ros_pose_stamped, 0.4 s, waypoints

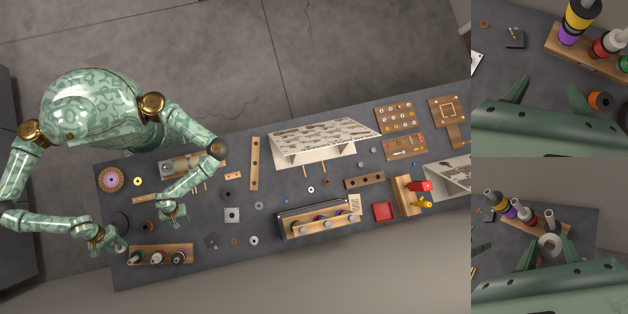R 612 -52 184, 60 26 -76, 40 -91 0, 44. L 572 197 109, 53 -2 -85, -2 -100 1, 74. Base. Camera 493 471 1405, -12 3 -99, 23 97 1
right_pose: {position: {x: 0.6119, y: -0.0515, z: 0.1840}, orientation: {x: -0.917, y: -0.193, z: -0.342, w: 0.072}}
right_gripper: {position: 0.0435}
left_pose: {position: {x: 0.5721, y: 0.1973, z: 0.1089}, orientation: {x: 0.962, y: -0.008, z: 0.274, w: 0.006}}
left_gripper: {position: 0.0744}
base: {forward: 0.0000, left: 0.0000, turn_left: 0.000}

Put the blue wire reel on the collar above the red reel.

right_pose: {position: {x: 0.6331, y: -0.0457, z: 0.1972}, orientation: {x: -0.921, y: -0.147, z: -0.355, w: 0.059}}
right_gripper: {position: 0.0335}
left_pose: {position: {x: 0.5272, y: 0.3366, z: 0.0889}, orientation: {x: 0.952, y: 0.143, z: 0.268, w: -0.039}}
base: {forward: 0.0003, left: -0.0002, turn_left: 0.000}
